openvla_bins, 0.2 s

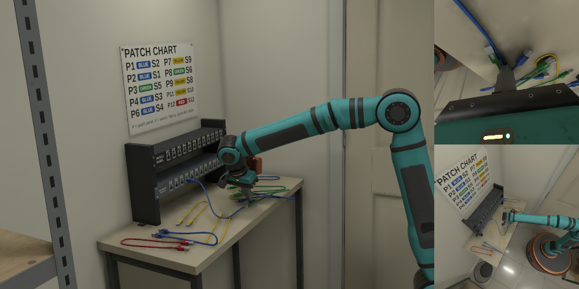R 119 196 1636, 33 79 51, -76 -10 64, 0. Camera 599, -6 -97 -23

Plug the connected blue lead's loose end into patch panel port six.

117 130 122 128 128 128 0
